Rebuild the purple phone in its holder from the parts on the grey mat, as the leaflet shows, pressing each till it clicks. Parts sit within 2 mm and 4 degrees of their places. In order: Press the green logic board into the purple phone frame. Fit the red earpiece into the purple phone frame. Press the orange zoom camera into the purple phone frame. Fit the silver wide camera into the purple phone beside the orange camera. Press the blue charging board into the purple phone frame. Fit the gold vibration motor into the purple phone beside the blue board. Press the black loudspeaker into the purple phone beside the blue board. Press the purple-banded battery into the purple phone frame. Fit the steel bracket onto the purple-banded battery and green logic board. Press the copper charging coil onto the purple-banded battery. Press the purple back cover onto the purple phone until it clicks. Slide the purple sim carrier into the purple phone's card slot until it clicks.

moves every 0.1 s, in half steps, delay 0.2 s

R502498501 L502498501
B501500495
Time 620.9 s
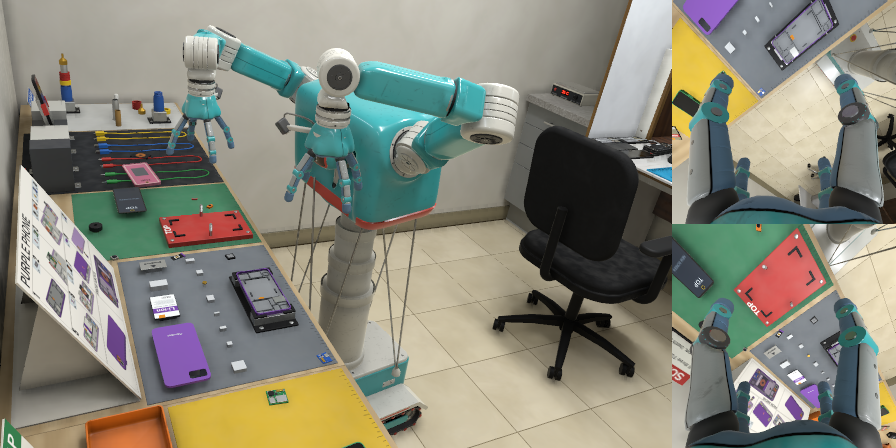C527 R432622564500600501553500415126t500427623i572500623m500572623r428500623e428579635 L504606488500600500447500585126t500573623i573500623m500427623r427500623e574566501

B502500484
B504500467
R500496503 L500496503 B506499451
L496496502 B508497441
R496498502 L494498501 B509496434
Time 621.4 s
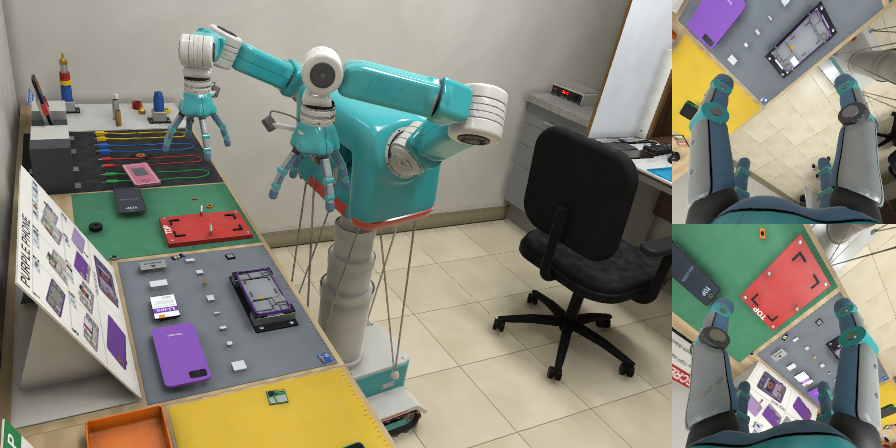C527 R426622571500600501546500411126t500427623i572500623m500572623r428500623e428579643 L492606490500600500454500589126t500573623i573500623m500427623r427500623e562566496

R499498502 L497498500 B510494434
B509492440
B508489451
B507487461
B505485473
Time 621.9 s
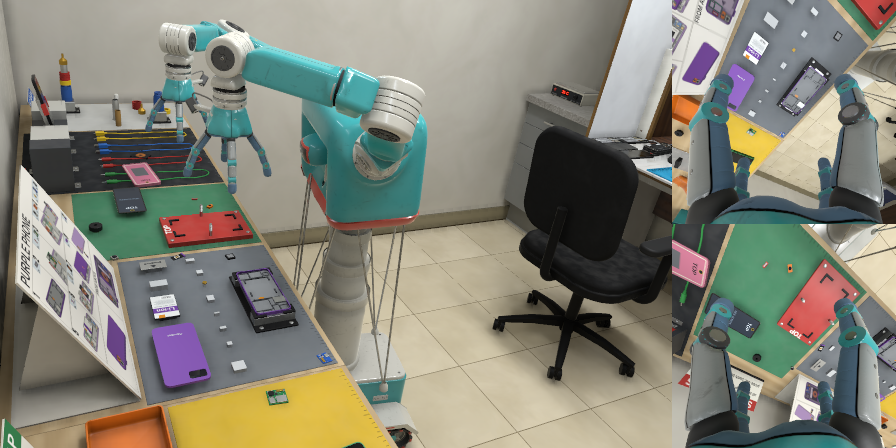C527 R410622596501600500522500402126t500427623i572500623m500572623r428500623e431579664 L453606500501600500478500598126t500573623i573500623m500427623r427500623e523566489

L503498500 B503483487
R507496497 L510496497
R507494497
hold
R499498502 L499498502
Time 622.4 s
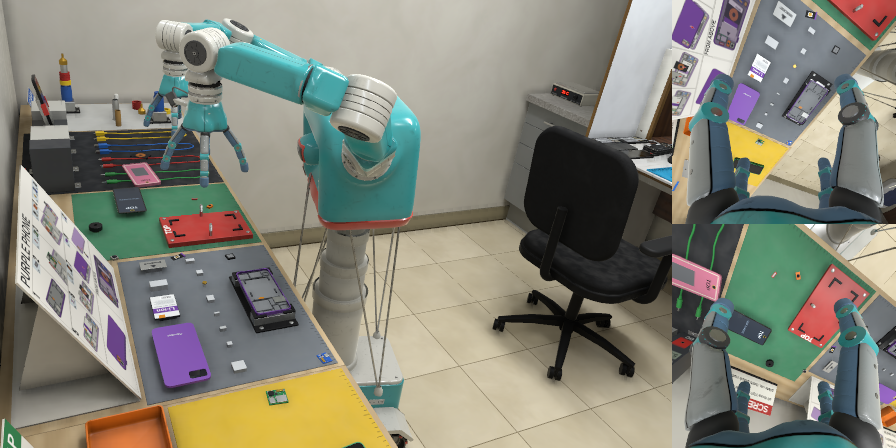C527 R409622600501600500517500402126t500427623i572500623m500572623r428500623e432579667 L448606502500600500483500598126t500573623i573500623m500427623r427500623e517566488

hold
hold
hold
hold
hold
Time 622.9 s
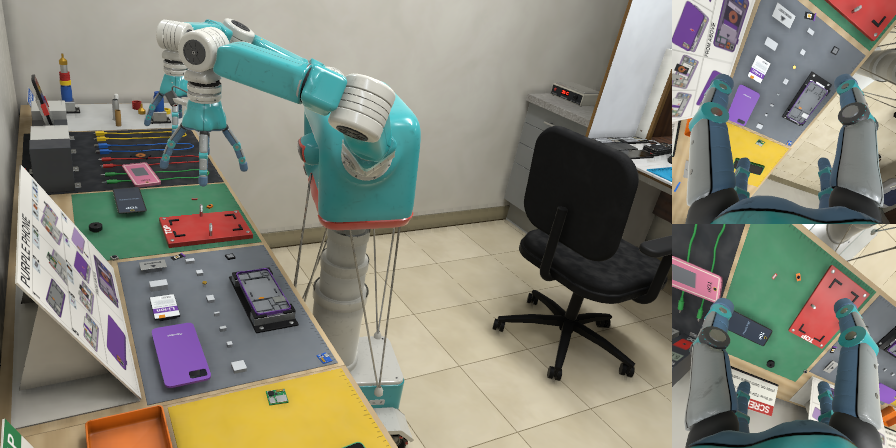C527 R409622601501600500517500401126t500427623i572500623m500572623r428500623e433579668 L447606503500600500483500599126t500573623i573500623m500427623r427500623e516566488

hold
Li501500499r499500499 B500500500
Li507500497r493500497
Li514500493r486500493
R502498497 L504498498i516500491r484500491
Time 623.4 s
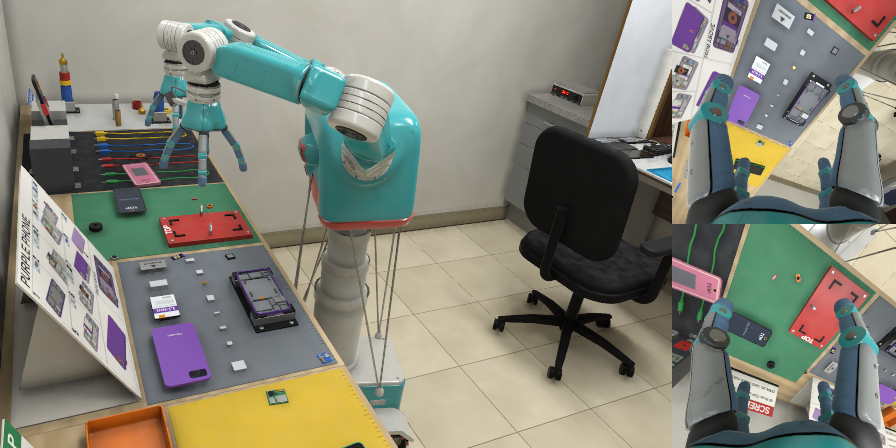C527 R410622602501600500516500401126t500427623i572500623m500572623r428500623e434579669 L447606504501600500484500599126t500573623i574500622m500427623r426500622e516566488

R499500494 Li516500489r484500489
L507496497
L507494500i507500494r493500494
L502496501
R499498502
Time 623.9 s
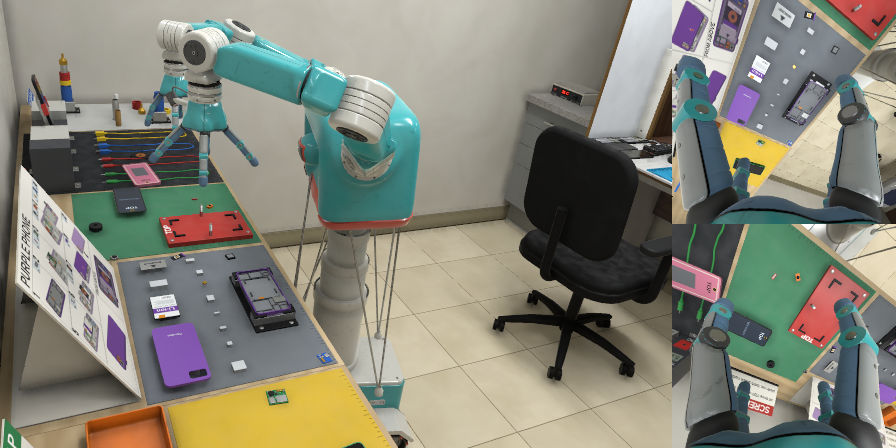C527 R409622601501600500516500401126t500427623i572500623m500572623r428500623e433579668 L447606503500600500484500599126t500573623i594500610m500427623r406500610e517567488

R500500510 L501502498t500492500m500509500
R505504523 L509506491t500488500m500512500
R508514545 L515516482t500489500m500511500
R508524565 L522526469t500491499m500510499
R512534587 L530536458t500494500m500511500
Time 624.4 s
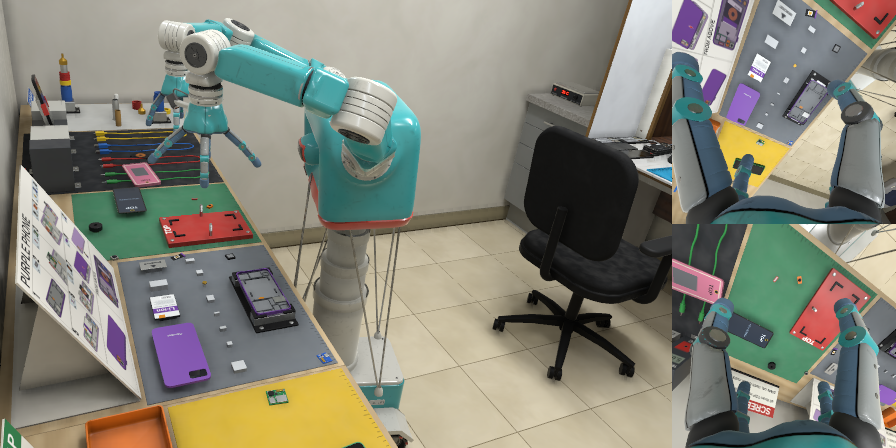C527 R410624606500600500517500401126t500427623i572500623m500572623r428500623e431580674 L448608501500600500483500599110t500562623i596500608m500439624r404500609e518568486

R515540606e491514614 L541546446500498500500t500495500m500511500
R517544618e502512622 L547554437500496500500t500495500m500512500
R518546620500500500500 L551560431500494500500t500493500m500512500
R518548620 L551562428500494500500t500492500m500512500
R518548620500500500500 L551562428500494500500t500492500m500512500
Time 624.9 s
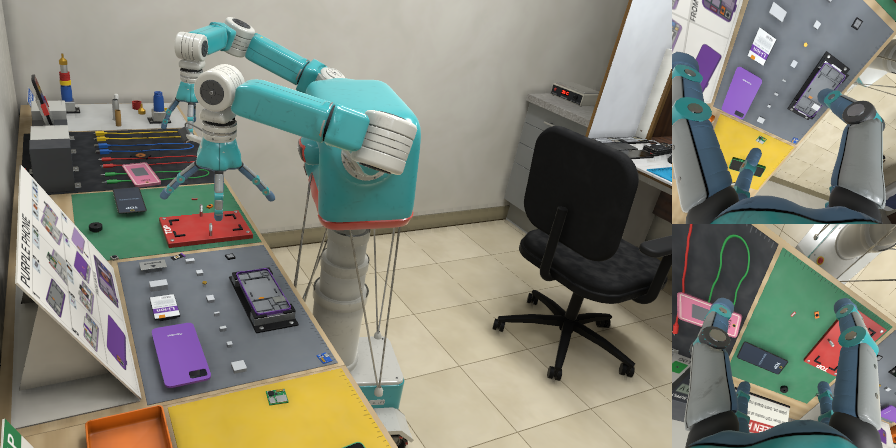C527 R413635634500600500516500401126t500427623i572500623m500572623r428500623e430584704 L459621486500600500481500598084t500552623i596500608m500455623r404500608e530582480

R517548622e542520613 L551560428498492499500t500492500m500512500
R516546619 L552560429498490499500t500493500m500512500
R515544614 L551560428499492502500t500489500m500506500e548532502
R517540605 L551560428499492502500t500488500m500505500e543520506
R513536592 L551560428500492500500t500488500e535518505
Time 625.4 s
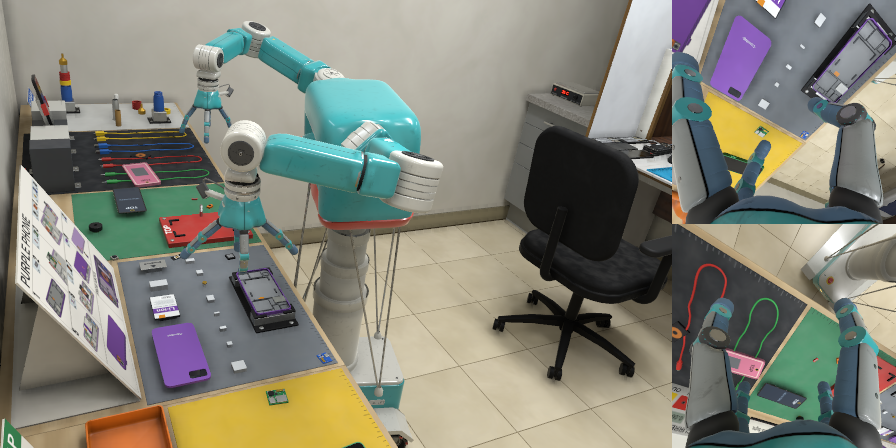C527 R417649666500600500516500401126t500427623i572500623m500572623r428500623e442590734 L472639466500600500474500597055t500539623i596500608m500471623r404500608e543595478

R511532581 L551560428500494500500t500496499i500500501m500509498r500500501
R509524567 L547558433499496502500t500487495i498500502m500522491r502500502
R506520553 L544558438498496499500t500497500i501500500m500499500r499500500
R506514541 L539556444e503492502
R505508528 L531554456e496480502
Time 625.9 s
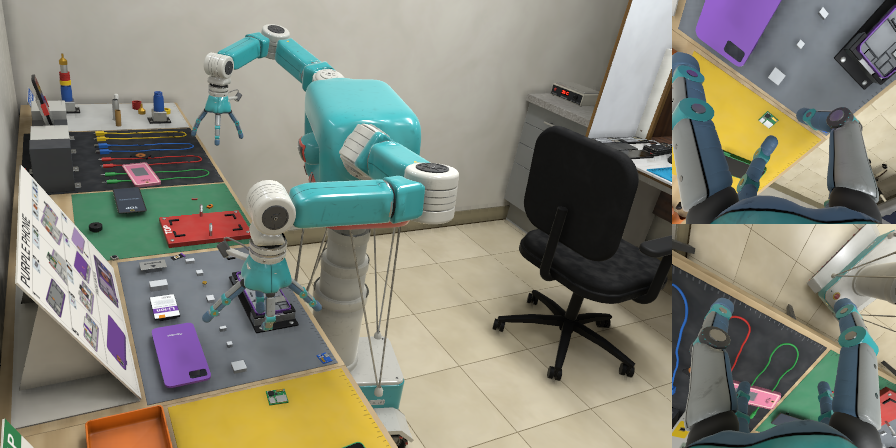C527 R420657687500600500516500401126t500427623i572500623m500572623r428500623e455592749 L485655448500600500469500595025t500523621i596500609m500485619r404500609e550598479

R503504517 L523552467e490480500
L516550477499500502500e487488498
L509544487e484486498
L505536493
L501526498
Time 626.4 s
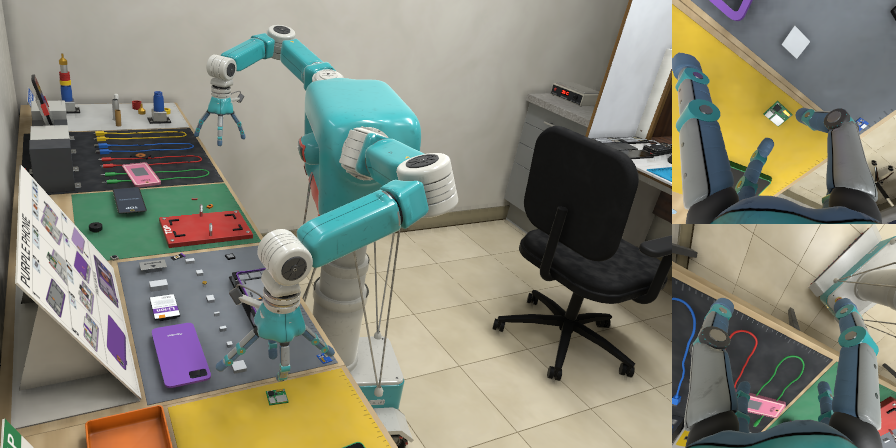C527 R420659691500600500517500401126t500427623i572500623m500572623r428500623e458593751 L491670439500600500468500595039t500526623i595500610m500474623r405500610e547594479

L500518500
L502510501
L502504501
hold
hold
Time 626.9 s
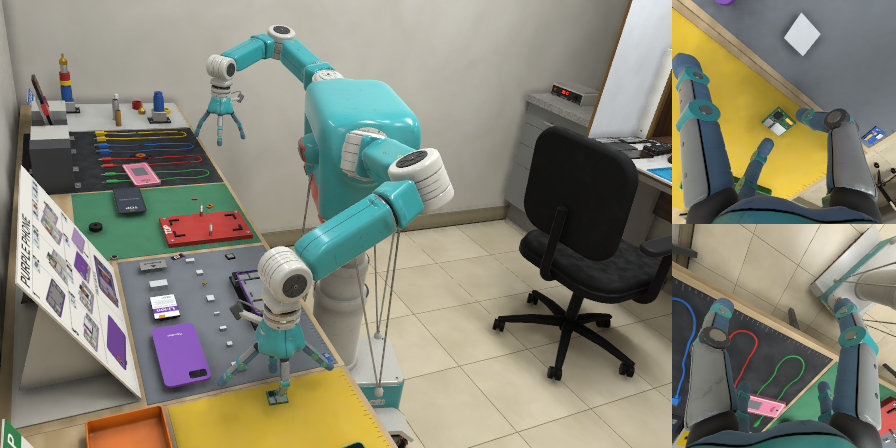C527 R420659691500600500516500401126t500427623i572500623m500572623r428500623e458593751 L491675439500600500468500595039t500526623i595500610m500474623r405500610e545593479

hold
hold
hold
hold
R502496501 L502494501
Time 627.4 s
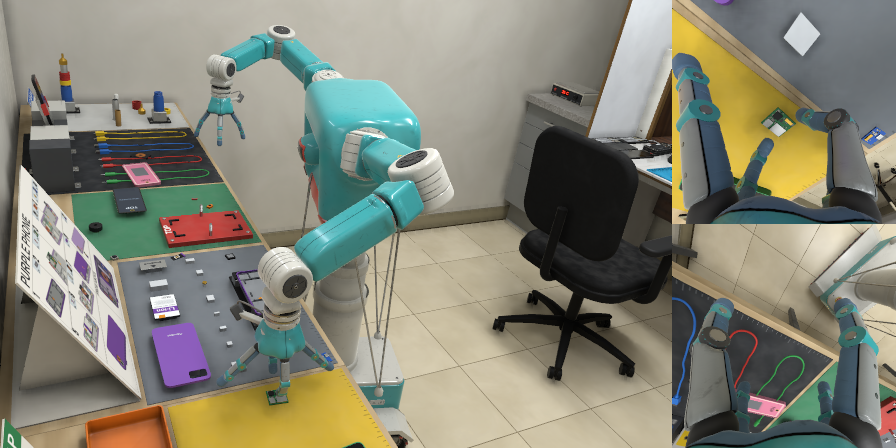C527 R420659691500600500516500401126t500427623i572500623m500572623r428500623e458593751 L491675439500600500468500595039t500526623i595500610m500474623r405500610e545593479

hold
hold
hold
hold
L501502498
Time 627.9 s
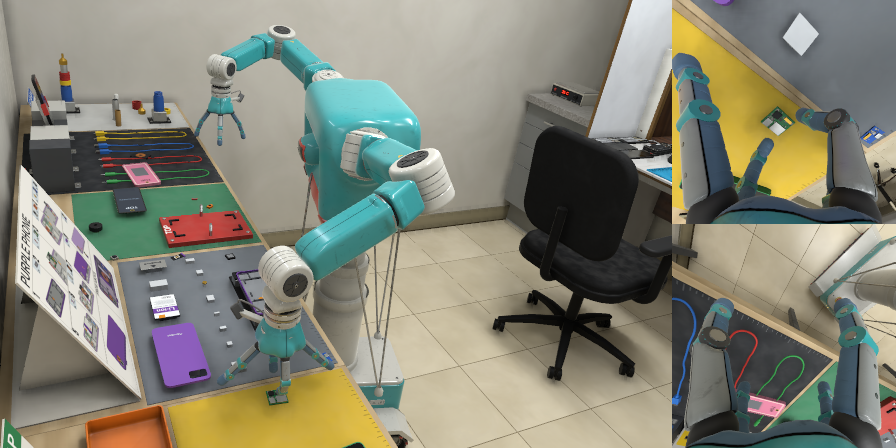C527 R420659691500600500516500401126t500427623i572500623m500572623r428500623e459593751 L491675439500600500468500595039t500526623i595500610m500474623r405500610e546593479

L501506496
L502508494e487494498
L503508495e487492498
L503508495
L501508496
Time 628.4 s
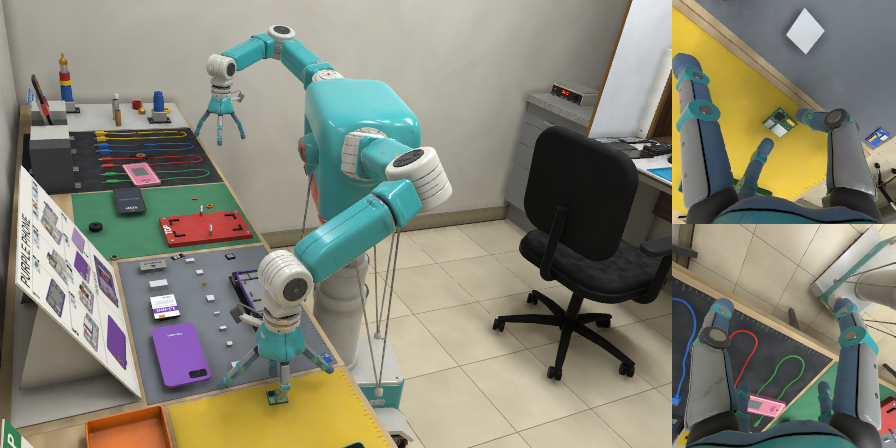C527 R420659691500600500516500401126t500427623i572500623m500572623r428500623e459593751 L491677438500600500468500595039t500526623i595500610m500474623r405500610e543592478

L501508496
L502508494
L503506495
L504504498
L506504499
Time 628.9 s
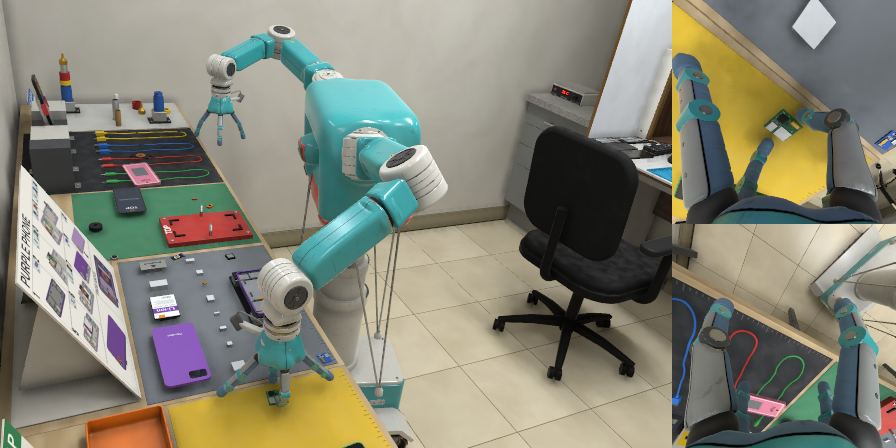C527 R420659691500600500516500401126t500427623i572500623m500572623r428500623e459593751 L491679437500600500468500595039t500526623i595500610m500474623r405500610e541592478

L507506497
L505506496
L500498500
hold
hold
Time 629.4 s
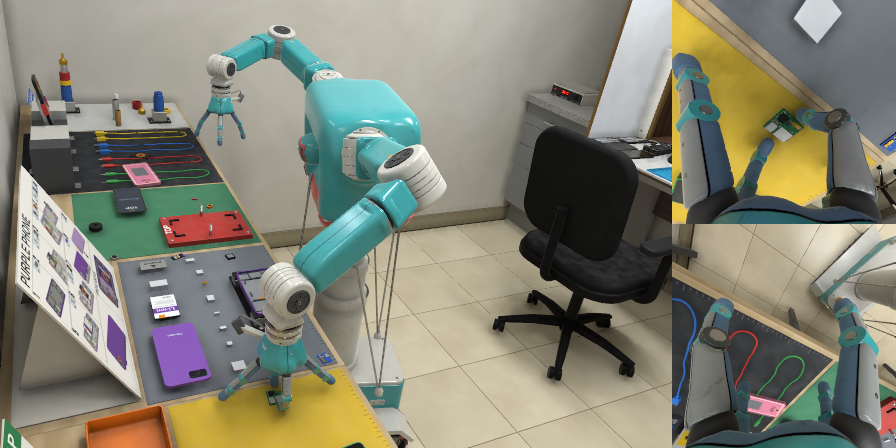C527 R420659691500600500516500401126t500427623i572500623m500572623r428500623e459592751 L492681437500600500468500595039t500527623i595500610m500474623r405500610e541592478

hold
hold
Lt500501500
hold
hold
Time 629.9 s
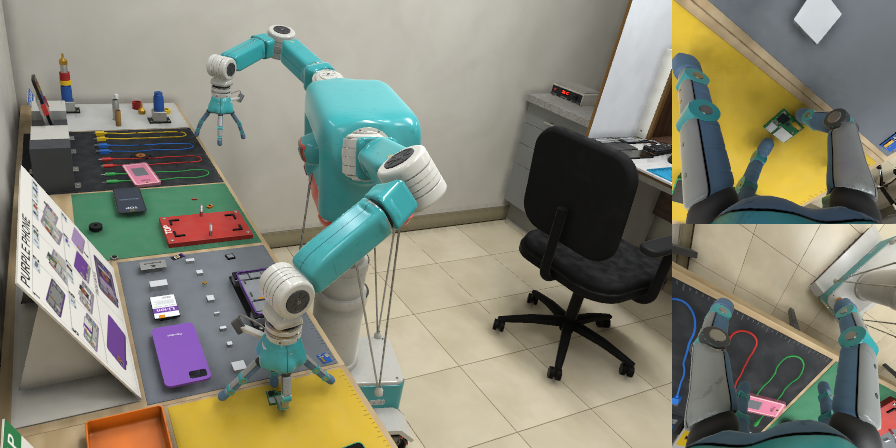C527 R420659691500600500516500401126t500427623i572500623m500572623r428500623e459593751 L492681437500600500468500595039t500526623i595500610m500474623r405500610e541592478

L500496500
hold
hold
L503496500t500499500i501500499m500501500r499500499
Lt500495500m500505500
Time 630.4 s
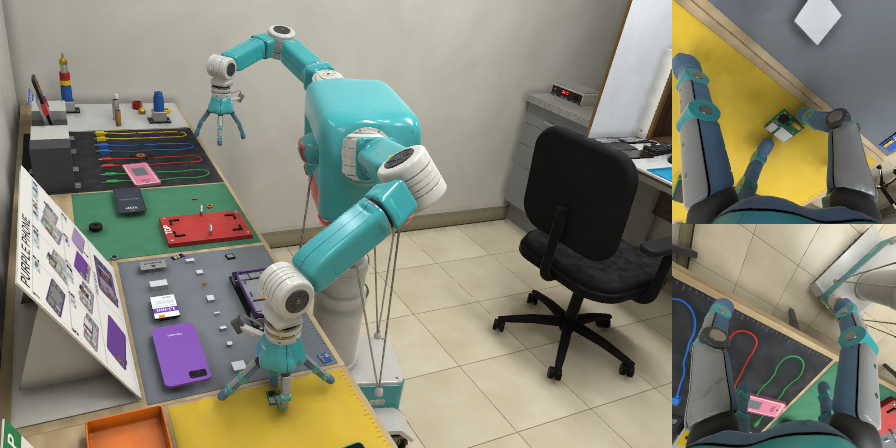C527 R420659691500600500516500401126t500427623i572500623m500572623r428500623e459592751 L492680437500600500468500595040t500527623i595500610m500474623r405500610e541592478

hold
Lt500495500m500505500
Lt500495500m500505500
Lt500495500m500505500
Lt500495500m500505500
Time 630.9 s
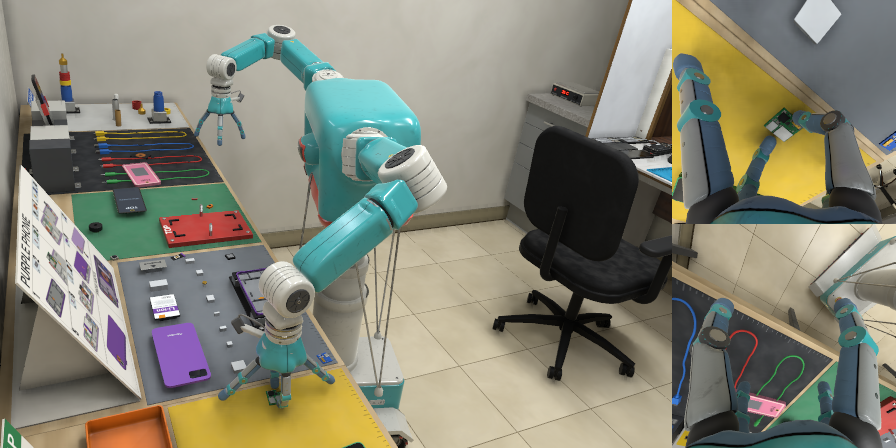C527 R420659691500600500516500401126t500427623i572500623m500572623r428500623e459592751 L492680437500600500468500595028t500521623i595500610m500479623r405500610e541592478

Lt500498499m500503499
Lt500495497i500500499m500508496r500500499
Lt500492497i498500502m500512495r502500502
Lt500493497i496500503m500511495r504500503
Lt500492497i495500504m500512495r505500504
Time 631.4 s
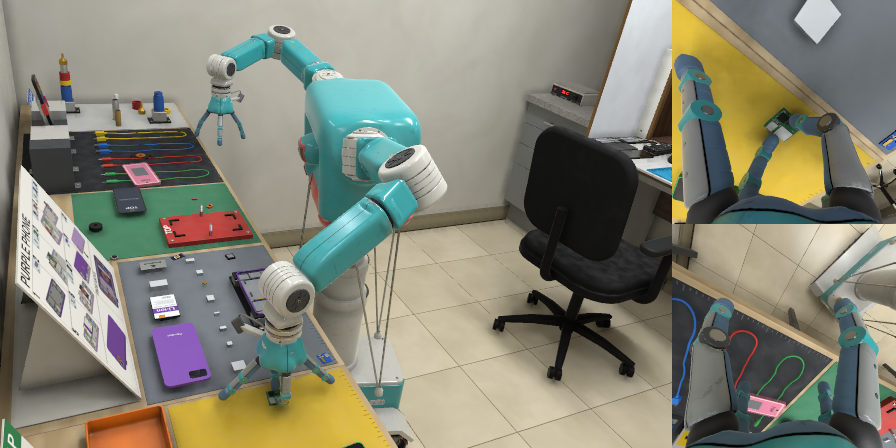C527 R420659691500600500516500401126t500427623i572500623m500572623r428500623e459592751 L492680437500600500468500595020t500517622i593500612m500483622r407500612e541592478

Li495500504r505500504
Li494500504r506500504
Li496500503r504500503
hold
L502490501i498500501r502500501
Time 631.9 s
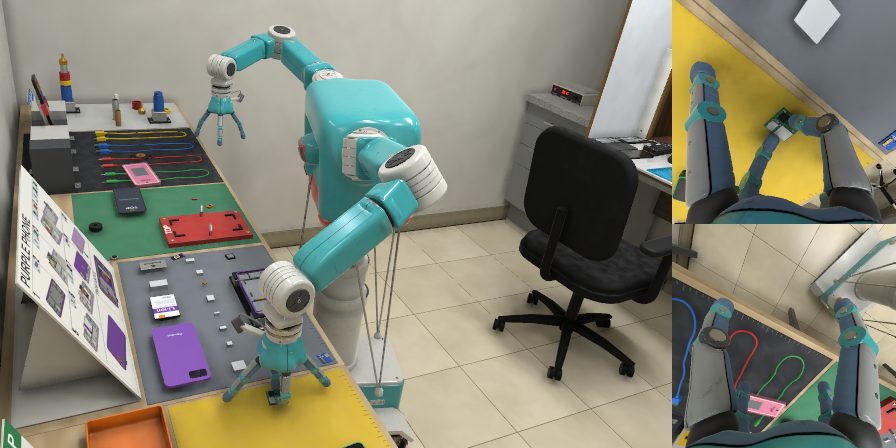C527 R420659691500600500516500401126t500427623i572500623m500572623r428500623e459592751 L492680437500600500468500595020t500516623i586500617m500483623r415500617e541592478

L502474501i499500500r501500500
L496452512
L492436531i497500502r503500502
L487442564500496500500i495500503r505500503
L478460597500492500500
